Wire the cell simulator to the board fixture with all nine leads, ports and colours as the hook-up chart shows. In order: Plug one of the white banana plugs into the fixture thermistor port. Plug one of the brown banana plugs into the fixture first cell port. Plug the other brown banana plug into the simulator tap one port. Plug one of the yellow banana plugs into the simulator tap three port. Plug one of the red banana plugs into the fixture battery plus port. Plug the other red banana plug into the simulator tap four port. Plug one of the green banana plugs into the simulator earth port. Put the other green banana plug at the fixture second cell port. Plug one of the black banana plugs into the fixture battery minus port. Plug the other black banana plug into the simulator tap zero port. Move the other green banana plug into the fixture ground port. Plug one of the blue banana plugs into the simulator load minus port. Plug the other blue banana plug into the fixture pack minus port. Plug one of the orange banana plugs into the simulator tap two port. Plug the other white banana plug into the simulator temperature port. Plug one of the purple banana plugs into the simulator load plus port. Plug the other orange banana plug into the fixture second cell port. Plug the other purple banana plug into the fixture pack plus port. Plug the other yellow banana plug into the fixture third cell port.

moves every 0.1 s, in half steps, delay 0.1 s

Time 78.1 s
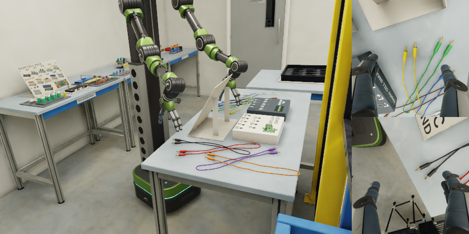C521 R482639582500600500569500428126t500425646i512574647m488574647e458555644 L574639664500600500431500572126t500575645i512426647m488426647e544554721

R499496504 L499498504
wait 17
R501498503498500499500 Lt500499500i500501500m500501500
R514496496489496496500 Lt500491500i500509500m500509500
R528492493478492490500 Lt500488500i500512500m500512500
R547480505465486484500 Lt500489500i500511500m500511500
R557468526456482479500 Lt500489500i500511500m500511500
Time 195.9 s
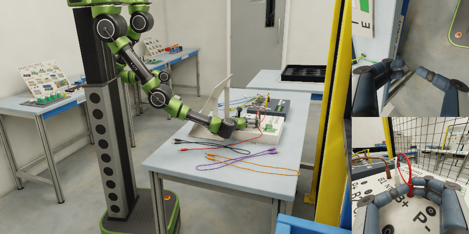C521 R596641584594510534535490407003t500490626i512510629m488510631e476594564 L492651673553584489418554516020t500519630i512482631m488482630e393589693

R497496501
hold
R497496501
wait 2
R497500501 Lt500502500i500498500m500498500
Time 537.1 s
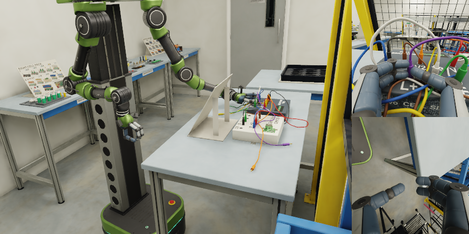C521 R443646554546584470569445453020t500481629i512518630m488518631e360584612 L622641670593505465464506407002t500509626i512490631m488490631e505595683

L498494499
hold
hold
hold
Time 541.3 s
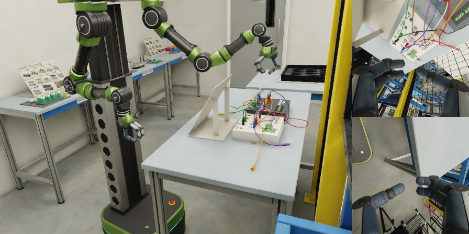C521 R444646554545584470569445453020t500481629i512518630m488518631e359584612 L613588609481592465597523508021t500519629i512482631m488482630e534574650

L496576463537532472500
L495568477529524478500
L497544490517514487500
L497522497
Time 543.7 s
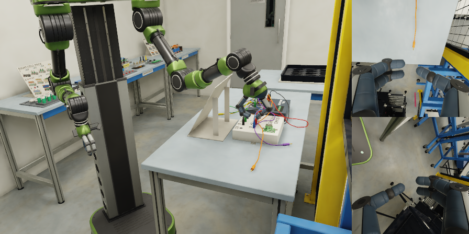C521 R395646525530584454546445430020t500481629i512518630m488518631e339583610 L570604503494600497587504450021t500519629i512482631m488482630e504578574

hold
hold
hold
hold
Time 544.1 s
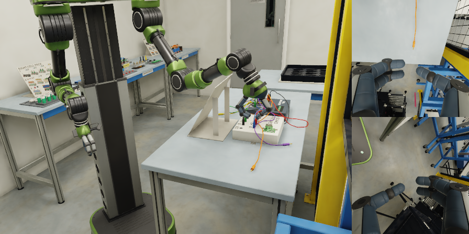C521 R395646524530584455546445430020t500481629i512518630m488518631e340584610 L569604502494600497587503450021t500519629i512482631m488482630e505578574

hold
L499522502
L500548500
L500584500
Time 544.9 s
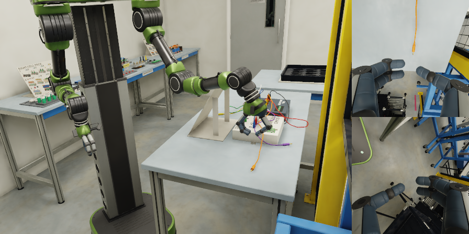C521 R395646525530584454546445430020t500481629i512518630m488518631e340584610 L570625502494600497587504450021t500519629i512482631m488482630e502581576

L500616500
L499590502
L497564501
L497536501
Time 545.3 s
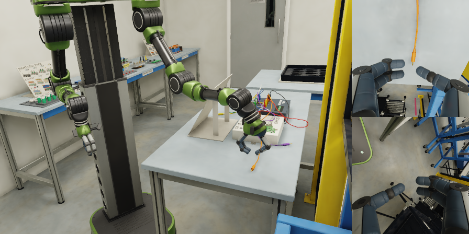C521 R395646525530584454546445430020t500481629i512518630m488518631e340584610 L570645502494600497587504450021t500519629i512482631m488482630e502582577

hold
hold
hold
L504520499
L507540498t500499500i500501500m500501500
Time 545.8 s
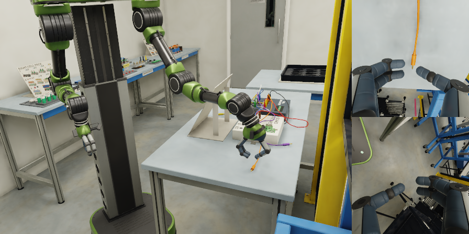C521 R395646525530584454546445430020t500481629i512518630m488518631e340583610 L570648502494600497587504450021t500519629i512482631m488482630e502582577

L511552499
L509548499
L506538500
L502528501
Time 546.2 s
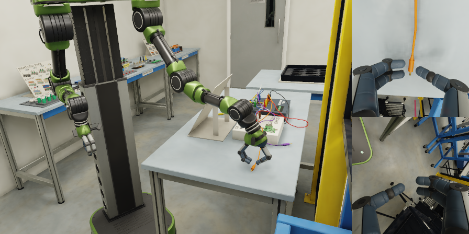C521 R395646525530584454546445430020t500481629i512518630m488518631e340584610 L572656501494600497587504450019t500518629i512482631m488482630e504579575

L499524502
L497520501
L499512502501502498500
Lt500502501
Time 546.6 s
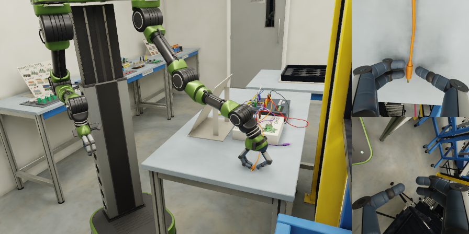C521 R395646525530584454546445430020t500481629i512518630m488518631e340583610 L572660501494600497587503450018t500517628i512483630m488483630e506577573

L495508503
Lt500503502
Lt500503503
Lt500499502i500504500m500504500
Lt500498502i500505500
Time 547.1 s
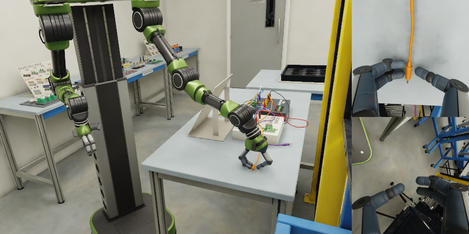C521 R395646525530584454546445430020t500481629i512518630m488518631e340584610 L572661501495600497586503450017t500517628i512483630m488483630e506577573

Lt500497502m500505500
L494508504t500497501i500505500m500505500
Lt500497501i500505500m500505500
Lt500502501i500502500m500500501
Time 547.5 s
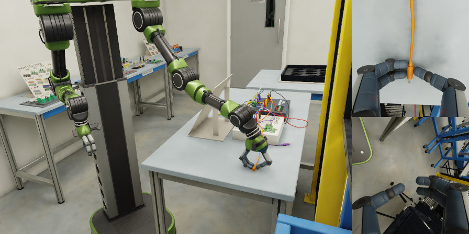C521 R395646525530584454546445430020t500481629i512518630m488518631e340584610 L573661501496600497586502449009t500513628i512487630m488487630e506577573

Lt500499500i500501499m500501499
Lt500495498i500503498m500504497
Lt500493496i500505497m500506496
hold
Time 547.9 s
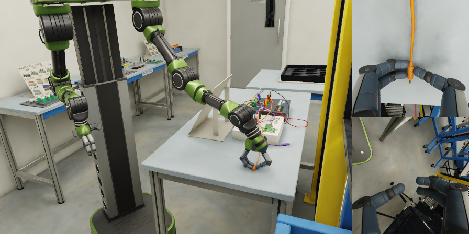C521 R395646525530584454546445430020t500481629i512518630m488518631e340584610 L573661501495600497586502449007t500513627i512489630m488489630e506577573

hold
Lt500495498
hold
hold
L496490505
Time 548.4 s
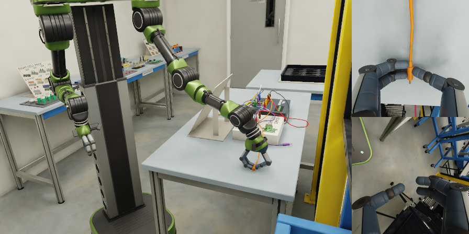C521 R395646525530584454546445430020t500481629i512518630m488518631e340584610 L572661501495600497586503449005t500511626i512489629m488489630e506577573

L497476508
L501458511
L504446514500498500500t500497500i500503499m500503499
L505440516498494499500
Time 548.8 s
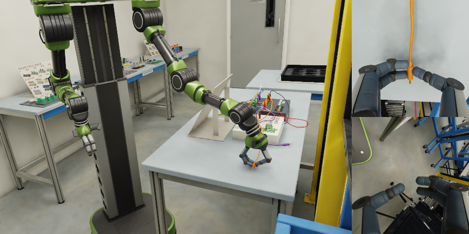C521 R395646524530584455546445430020t500481629i512518630m488518631e340584610 L573657502495600497586503449005t500511627i512489630m488489630e505579575

L505436516498486499500t500497499
L506422521494472498500t500496498i500504498m500504498
L506408527491458495500t500495497i500505498m500505498
L508396539486448491500
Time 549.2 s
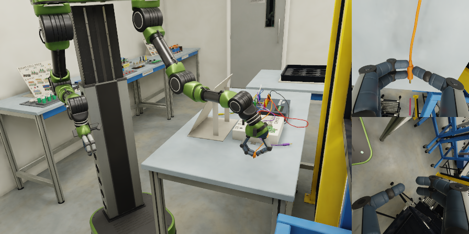C521 R395646525530584454546445430020t500481629i512518630m488518631e340583610 L574645505496600495591501459006t500512628i512489630m488489630e502583578

L509392549483440488500t500494497
L510396558477434486500i500506497m500506497
L512400565474432485500t500493496
L515408566468432489500
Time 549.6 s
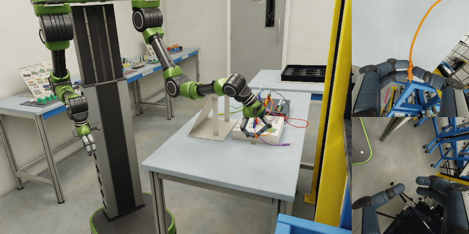C521 R395646525530584454546445430020t500481629i512518630m488518631e340584610 L576627513507598483599492494005t500511628i512489630m488489630e497588585

L518414565464432494500
L521422562458434499500
L521430558454436504500
L519436555453438509500
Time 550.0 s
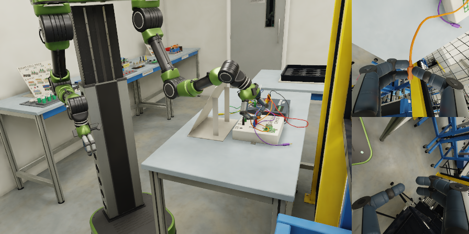C521 R395646525530584454546445430020t500481629i512518630m488518631e340584610 L579612523521592467593492536005t500511628i512490630m488489630e494592591

L521440551449442512500
L522444548447446514500
L523448546444448515500
L523452544442450516500
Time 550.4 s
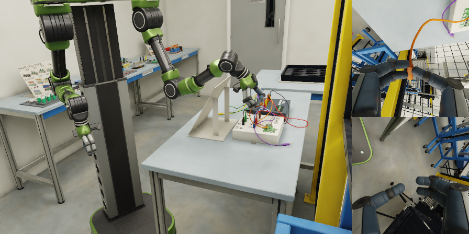C521 R395646525530584454546445430020t500481629i512518630m488518631e340584610 L583602532530581449575514565005t500511628i512490630m488489630e494594596

L525456544439454517500
L525460544437456517500
L527464545437458517500
L527466545435460516500
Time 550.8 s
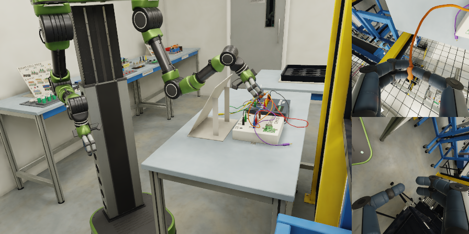C521 R395646525530584454546445430020t500481629i512518630m488518631e340584610 L588594539540562432552546572005t500511628i512490630m488489630e494596602

L526470547434462515500
L526470549434466515500
L522474548436468514500
L517478542450474510500
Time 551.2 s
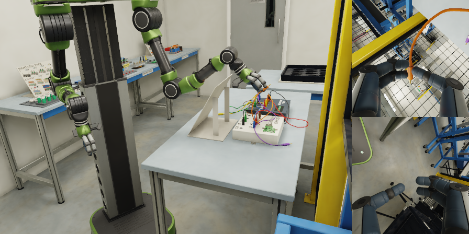C521 R395646525530584454546445430020t500481629i512518630m488518631e340584610 L593589546551537423531576557005t500511628i512490630m488489630e492598609

L511484531464482507500
L505490516480490504500
hold
L497498501
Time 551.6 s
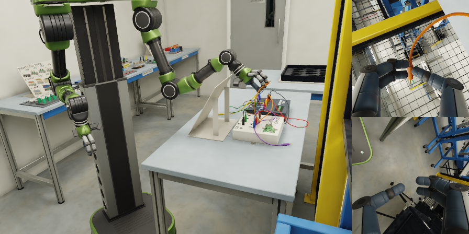C521 R395646525530584454546445430020t500481629i512518630m488518631e340584610 L596586551558523422522588543005t500511628i512490630m488489630e488599613

hold
hold
B498502500
B493509500
B486518500
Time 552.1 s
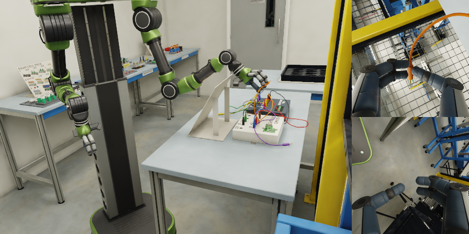C521 R395646525530584455546445430020t500481629i512518630m488518631e340584610 L596586551559523422522588543005t500511628i512490630m488489630e488599613

B479528499
B472536499
B467543500
B463548500
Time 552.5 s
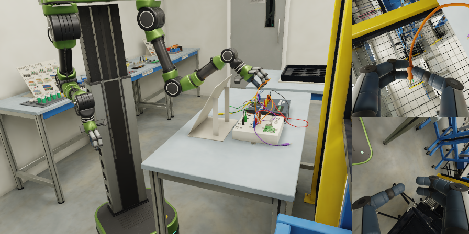C521 R400646540530584455546445430020t500481629i512518630m488518631e344583623 L601586566559523422522588543005t500511628i512490630m488489630e493599626

B460552499
B459554499
B460553499
B462550500
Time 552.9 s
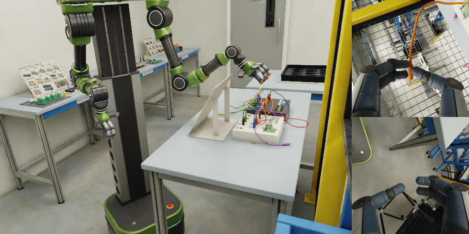C521 R409646566530584454546445430020t500481629i512518630m488518631e353584649 L610586592558523422522588542005t500511628i512489630m488490630e502599651

B465546500
B469540500
B475533499
B481524499
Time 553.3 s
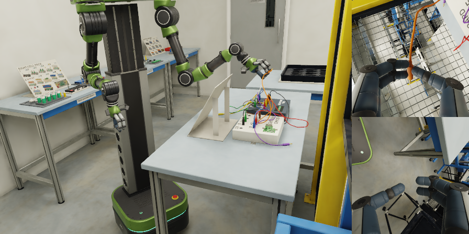C521 R418646589530584454546445430020t500481629i512518630m488518631e362584672 L619586615558523422522588542005t500511628i512489630m488489630e510599674

B489515500
hold
hold
hold
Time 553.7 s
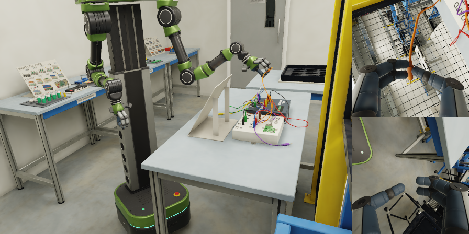C521 R420646595530584454546445430020t500481629i512518630m488518631e365584681 L621585621558523422522588542005t500511628i512490630m488489630e513599682

hold
hold
hold
hold
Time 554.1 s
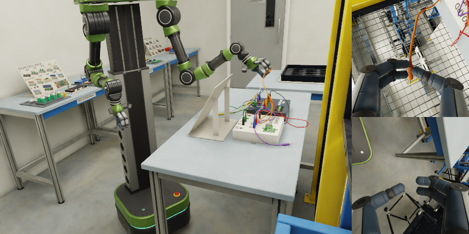C521 R419646594530584454546445430020t500481629i512518630m488518631e365584680 L620586620558523422522588543005t500511628i512489630m488489630e513599682

hold
hold
L495502496494500506500
L492508493487500514500
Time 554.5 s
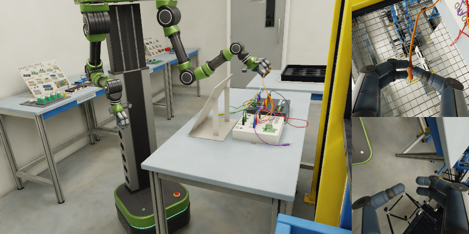C521 R420646594530584454546445430020t500481629i512518630m488518631e365584680 L621586620558523422522588542005t500511628i512489630m488489630e513599682

L487516487476502528500
L484522480467502542500
L479528474459504552500
L475532473457504557500
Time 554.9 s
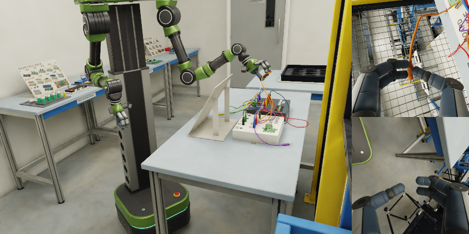C521 R420646594530584454546445430020t500481629i512518630m488518631e365584680 L619589617554521418506596528005t500511628i512489630m488489630e514599683

L472534471459506560500
L471534473460508562500
L469536475462510563500
L465536478465510564500
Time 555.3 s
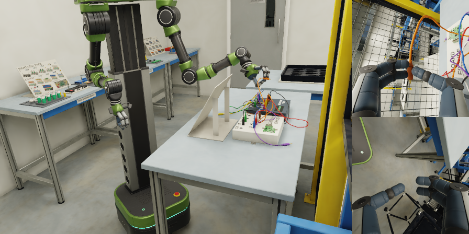C521 R420646594530584454546445430020t500481629i512518630m488518631e365584680 L614595612544517412471596504005t500511628i512490630m488489630e516598683

L462536481467510565500
L458534481471512568500
L456534481472512569500
L455534483474512569500
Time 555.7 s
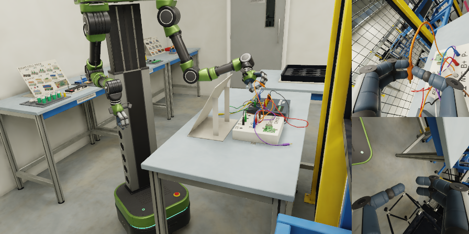C521 R420646594530584454546445430020t500481629i512518630m488518631e365584680 L607602608533515407436576490005t500511628i512490630m488489630e518598683

L455536483475512568500
L455538485475510568500
L456538485477508568500
L458540486480506565500
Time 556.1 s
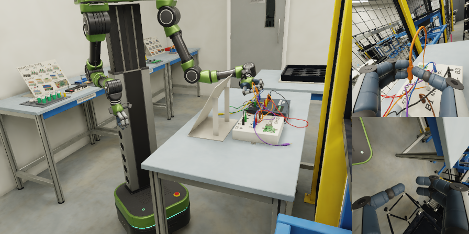C521 R420646594530584454546445430020t500481629i512518630m488518631e365584680 L600608605521511403410542485005t500511628i512490630m488489630e520597683

L464542488485506552500
L470544490488504536500i500507496m500506498
L477552494494502519500
L479558499
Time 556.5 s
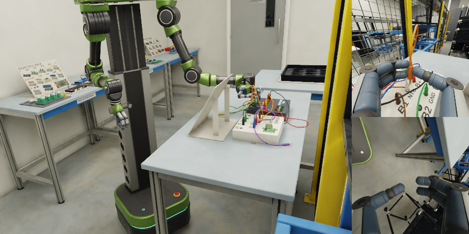C521 R420646594530584454546445430020t500481629i512518630m488518631e365584680 L594616603516507402402512485004t500511628i512490630m488490630e520597683

L483560501
L485556501
L489546501
L493534502
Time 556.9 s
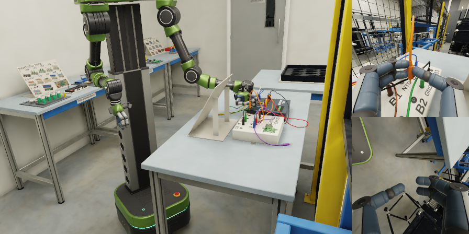C521 R420646594530584454546445430020t500481629i512518630m488518631e365584680 L591626602516507401402510485004t500511628i512490630m488490631e520597683

L496520501
hold
Li500507497m500507496
hold
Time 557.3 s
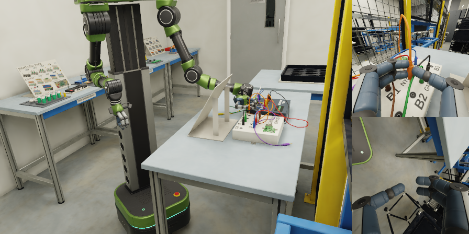C521 R420646594530584454546445430020t500481629i512518630m488518631e365584680 L591630602516507401402510485004t500511628i512490630m488490631e520597682

hold
hold
hold
hold
L496508505498500499500
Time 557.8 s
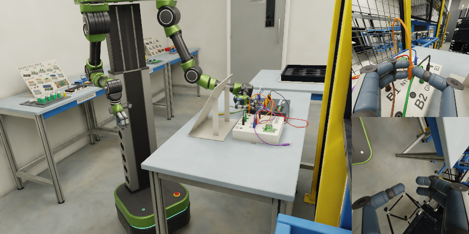C521 R420646594530584454546445430020t500481629i512518630m488518631e365584680 L591630602516507401402510485004t500511628i512490631m488490630e520597682

L496516507496500501500
L493524508
L492524506
L492524504
